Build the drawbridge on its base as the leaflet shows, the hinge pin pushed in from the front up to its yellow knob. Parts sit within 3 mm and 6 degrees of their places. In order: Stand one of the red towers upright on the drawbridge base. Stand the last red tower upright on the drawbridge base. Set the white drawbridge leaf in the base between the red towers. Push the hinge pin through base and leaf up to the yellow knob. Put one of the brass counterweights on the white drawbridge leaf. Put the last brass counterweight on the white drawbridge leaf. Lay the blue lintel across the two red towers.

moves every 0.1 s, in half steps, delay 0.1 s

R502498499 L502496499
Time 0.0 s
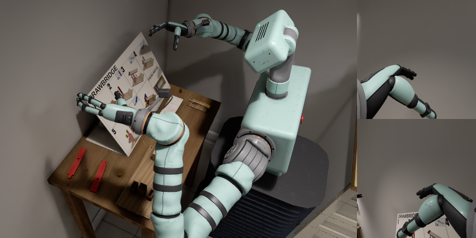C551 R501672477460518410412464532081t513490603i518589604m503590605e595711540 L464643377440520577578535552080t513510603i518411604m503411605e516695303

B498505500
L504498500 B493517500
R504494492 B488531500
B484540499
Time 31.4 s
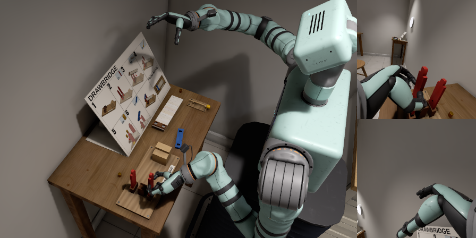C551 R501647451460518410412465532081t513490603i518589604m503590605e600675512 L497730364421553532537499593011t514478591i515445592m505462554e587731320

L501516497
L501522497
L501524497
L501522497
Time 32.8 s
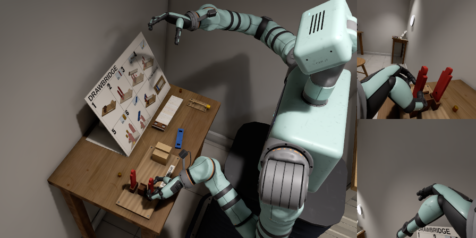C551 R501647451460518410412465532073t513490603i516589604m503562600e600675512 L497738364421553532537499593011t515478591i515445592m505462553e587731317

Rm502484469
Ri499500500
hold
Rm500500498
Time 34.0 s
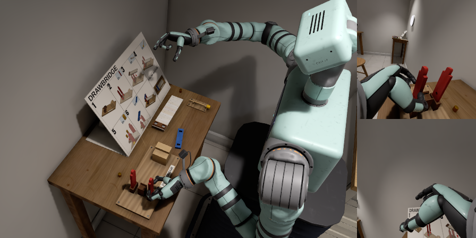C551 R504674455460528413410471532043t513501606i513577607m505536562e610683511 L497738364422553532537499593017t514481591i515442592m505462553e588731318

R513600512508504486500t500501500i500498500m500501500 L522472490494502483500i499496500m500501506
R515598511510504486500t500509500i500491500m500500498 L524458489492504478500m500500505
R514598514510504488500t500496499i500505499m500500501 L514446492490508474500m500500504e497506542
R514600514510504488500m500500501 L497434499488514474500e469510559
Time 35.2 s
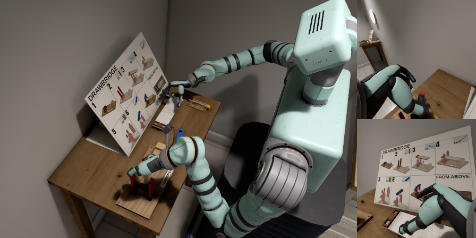C551 R511743462468560427407496538049t513498605i513581605m505537562e615700503 L483712372460576551575496566022t513485591i513437592m505463562e555730327

R496536491507504489500 L458502524508534505500e455482442
R500512494 L462508525506536504500
L464510524506536504500
L468514523508534504500
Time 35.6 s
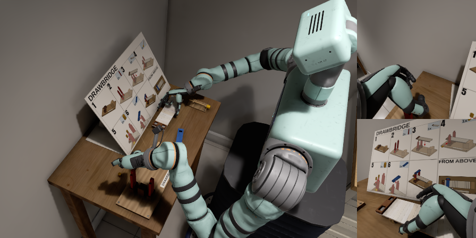C551 R510750461470564430408500539049t513498605i513581605m505537562e614704500 L474713379473573563590496543022t513485591i513437592m505463562e546726316

L471518524508534504500
L472522523506534504500
L474524522506534504500
L477528524506536504500
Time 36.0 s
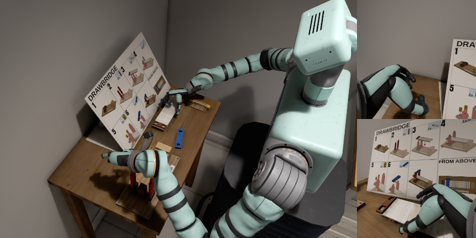C551 R510750461470564430408500539049t513498605i513581605m505537562e614704500 L468717385489570571598497518022t513485591i513437592m505463562e539721308

L481530522505536502500
L482534522505534502500
L485538523503534503500
L487542522503534501500
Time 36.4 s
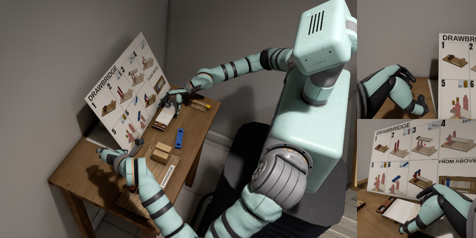C551 R510750461470565430408500539049t513498605i513581605m505537562e614704500 L464724391508567573600500490022t513485591i513437592m505463562e533716305

L489544523503534501500
L493548522501534502500
L496550523500532500500
L498550524500532500500
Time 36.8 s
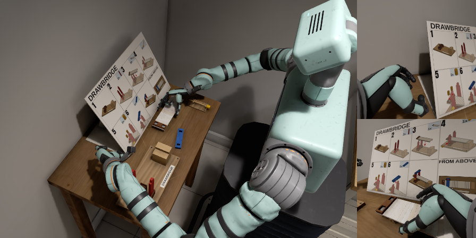C551 R510750461470565430408500539049t513498605i513581605m505537562e614704500 L462734396526567569593501464022t513485591i513437592m505463562e526712308

L500544522498528501500
L502534516499520503500
L504520509499512503500
L503506503498506501500
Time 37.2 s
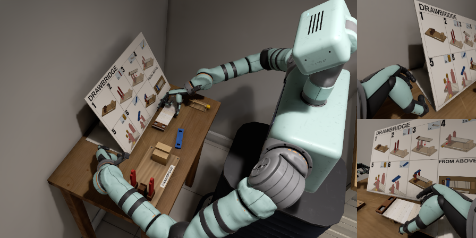C551 R510750461470565430408500539049t513498605i513581605m505537562e614704500 L462744400538567563585501447022t513485591i513437592m505463562e523712315

hold
hold
hold
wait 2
R501494497
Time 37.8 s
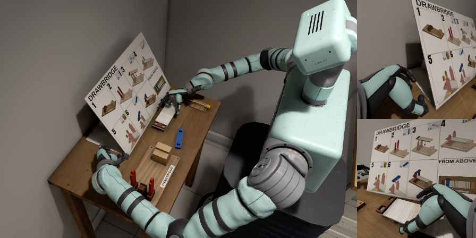C551 R510750461470564430408500539049t513498605i513581605m505537562e614704500 L462744401539568562584501446022t513485591i513437592m505463562e522712316

R503494497
hold
hold
hold
R500508500
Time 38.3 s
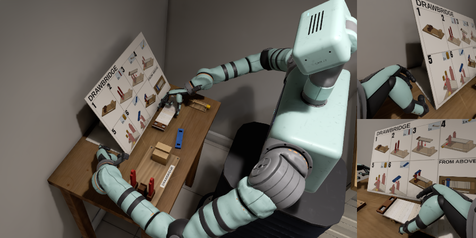C551 R510750461470565430408500539049t513498605i513581605m505537562e614704500 L462744401539568562584501446022t513485591i513437592m505463562e522712316

R501520502
R501520502
R502514499
hold
